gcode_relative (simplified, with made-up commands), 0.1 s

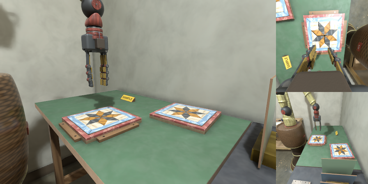R 451 -21 983, 0 0 -100, -100 -7 0, 45. Camera 206 -588 1059, 62 76 -20, 77 -63 0

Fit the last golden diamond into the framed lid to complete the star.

M2
